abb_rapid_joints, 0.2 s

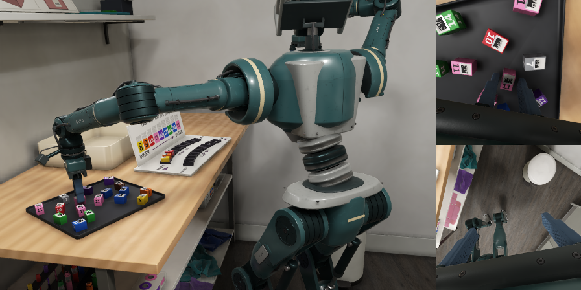R joints -21 137 33 98 -47 88 -150, 416 -296 1136, 0 0 -100, 0 -100 0, 110. L joints 74 106 -93 85 97 -72 67, 248 657 851, 1 -1 -100, 100 -1 1, 31. Torso joints 355. Base. Camera -886 775 1314, 85 -43 -29, -46 -89 -4
T_ROB_R: MoveAbsJ [-20.6,137.0,33.4,98.3,-46.7,87.6,-150.2], vmax, fine, tool0;
T_ROB_R: g_MoveTo 110.0;
T_ROB_L: MoveAbsJ [74.2,105.6,-92.6,84.7,96.7,-72.5,67.1], vmax, fine, tool0;
T_ROB_L: g_MoveTo 31.3;
Set_torso [354.5];
Set_base [0.0,0.0,0.0];

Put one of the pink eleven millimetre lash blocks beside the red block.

T_ROB_L: MoveAbsJ [74.0,105.5,-92.7,84.7,96.7,-72.2,67.1], vmax, fine, tool0;
